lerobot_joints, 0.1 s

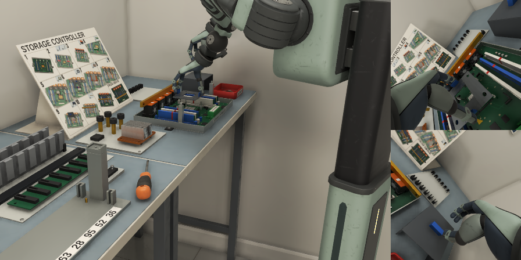R joints 118 14 1 68 -13 -16 -27, 672 -251 134, 1 0 -100, 94 35 1, 28, tips 12 19 104, 20 60 105, 5 59 105, -8 34 56. L joints 108 -14 54 84 68 11 28, 516 -26 78, -1 0 -100, -94 -34 1, 78, tips 12 6 105, 17 -86 105, 3 -84 106, -10 -81 102. Torso joints 794. Base. Camera -434 1052 481, 61 -71 -36, -75 -66 2
{"right_j1.pos": 117.8, "right_j2.pos": 13.7, "right_j3.pos": 0.8, "right_j4.pos": 68.0, "right_j5.pos": -13.3, "right_j6.pos": -16.5, "right_j7.pos": -26.6, "right_grip.pos": 34, "right_thumb_x.pos": 12.5, "right_thumb_y.pos": 19.2, "right_thumb_z.pos": 104.2, "right_index_x.pos": 19.8, "right_index_y.pos": 59.6, "right_index_z.pos": 105.1, "right_middle_x.pos": 5.1, "right_middle_y.pos": 59.3, "right_middle_z.pos": 105.1, "right_ring_x.pos": -8.2, "right_ring_y.pos": 33.5, "right_ring_z.pos": 56.0, "left_j1.pos": 108.1, "left_j2.pos": -13.9, "left_j3.pos": 53.7, "left_j4.pos": 84.0, "left_j5.pos": 68.5, "left_j6.pos": 10.8, "left_j7.pos": 28.0, "left_grip.pos": 97, "left_thumb_x.pos": 12.2, "left_thumb_y.pos": 6.2, "left_thumb_z.pos": 104.5, "left_index_x.pos": 17.3, "left_index_y.pos": -85.5, "left_index_z.pos": 105.4, "left_middle_x.pos": 3.0, "left_middle_y.pos": -84.0, "left_middle_z.pos": 105.6, "left_ring_x.pos": -10.3, "left_ring_y.pos": -80.6, "left_ring_z.pos": 102.1, "t1.pos": 794.1, "forward.pos": 0.0, "left.pos": 0.0, "turn_left.pos": 0.0}

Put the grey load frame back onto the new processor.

{"right_j1.pos": 117.9, "right_j2.pos": 13.6, "right_j3.pos": 0.8, "right_j4.pos": 68.2, "right_j5.pos": -13.3, "right_j6.pos": -16.4, "right_j7.pos": -26.6, "right_grip.pos": 35, "right_thumb_x.pos": 12.5, "right_thumb_y.pos": 19.1, "right_thumb_z.pos": 104.2, "right_index_x.pos": 19.8, "right_index_y.pos": 60.3, "right_index_z.pos": 105.1, "right_middle_x.pos": 5.1, "right_middle_y.pos": 59.4, "right_middle_z.pos": 105.0, "right_ring_x.pos": -8.2, "right_ring_y.pos": 33.5, "right_ring_z.pos": 56.3, "left_j1.pos": 105.3, "left_j2.pos": -15.5, "left_j3.pos": 51.8, "left_j4.pos": 81.3, "left_j5.pos": 67.0, "left_j6.pos": 12.1, "left_j7.pos": 27.8, "left_grip.pos": 79, "left_thumb_x.pos": 13.2, "left_thumb_y.pos": -22.6, "left_thumb_z.pos": 106.7, "left_index_x.pos": 16.6, "left_index_y.pos": -69.3, "left_index_z.pos": 108.5, "left_middle_x.pos": 3.3, "left_middle_y.pos": -73.9, "left_middle_z.pos": 105.7, "left_ring_x.pos": -10.4, "left_ring_y.pos": -80.4, "left_ring_z.pos": 102.1, "t1.pos": 794.3, "forward.pos": 0.0, "left.pos": 0.1, "turn_left.pos": 0.0}
